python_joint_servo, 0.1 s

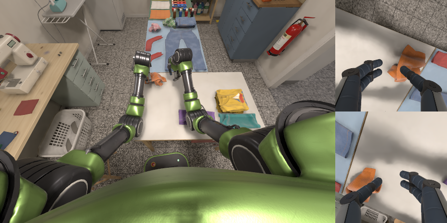R joints -6 29 95 12 -82 163, 683 -140 948, 7 0 -100, -90 -42 -6, 38, tips 0 -28 145, 12 27 147, -12 27 147. L joints -19 34 87 -16 -80 -157, 693 42 948, 7 -3 -100, 99 12 6, 38, tips 0 28 146, 12 -27 147, -12 -27 147. Torso joints 573. Base. Head -9 63. Camera 98 -10 1558, 45 -7 -89, -15 -99 0
right.servo_j([-0.098, 0.515, 1.653, 0.212, -1.429, 2.842])
right.gripper.move(0.038)
right.move_thumb(0.000, -0.028, 0.145)
right.move_index(0.012, 0.027, 0.147)
right.move_middle(-0.012, 0.027, 0.147)
left.servo_j([-0.331, 0.594, 1.514, -0.283, -1.392, -2.736])
left.gripper.move(0.038)
left.move_thumb(0.000, 0.028, 0.146)
left.move_index(0.012, -0.027, 0.147)
left.move_middle(-0.012, -0.027, 0.147)
torso.move(0.573)
base.move(0.000, 0.000, 0.000)
head.move(-0.152, 1.100)

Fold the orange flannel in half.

right.servo_j([-0.132, 0.577, 1.540, 0.194, -1.366, 2.836])
right.move_index(0.012, 0.028, 0.147)
right.move_middle(-0.012, 0.028, 0.147)
left.servo_j([-0.300, 0.646, 1.414, -0.280, -1.325, -2.743])
